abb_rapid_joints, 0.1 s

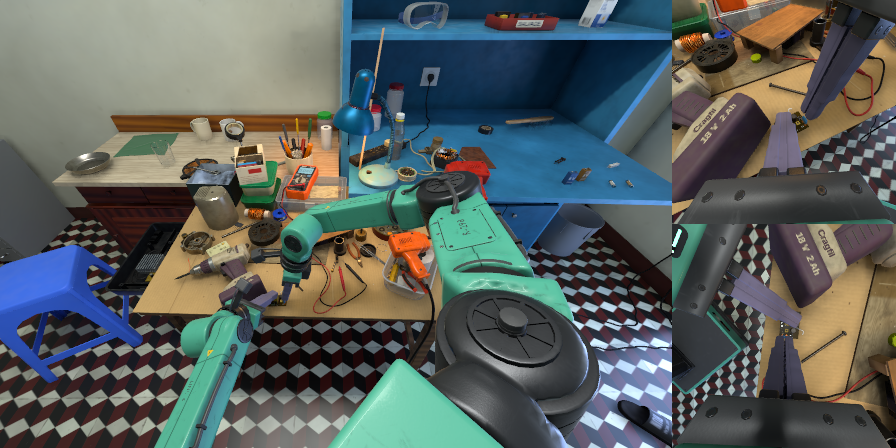R joints 75 63 -104 83 -87 48 -28, 470 -240 46, 19 19 -96, 72 -70 0, 1. L joints 31 -10 -55 59 43 -35 150, 502 -218 31, 30 -75 -59, -93 -38 0, 0. Torso joints 677. Camera 110 -61 655, 51 -52 -68, -71 -70 0
T_ROB_R: MoveAbsJ [74.5,62.6,-103.6,83.4,-86.8,48.1,-27.7], vmax, fine, tool0;
T_ROB_R: g_MoveTo 0.9;
T_ROB_L: MoveAbsJ [30.9,-9.8,-55.0,58.8,43.2,-34.8,150.4], vmax, fine, tool0;
T_ROB_L: g_MoveTo 0.0;
Set_torso [677.1];

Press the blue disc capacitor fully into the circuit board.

T_ROB_R: MoveAbsJ [77.2,56.4,-104.7,78.5,-88.9,57.3,-23.8], vmax, fine, tool0;
T_ROB_R: g_MoveTo 5.5;
T_ROB_L: MoveAbsJ [31.1,-10.0,-55.2,58.0,43.4,-35.0,150.3], vmax, fine, tool0;
T_ROB_L: g_MoveTo 0.5;
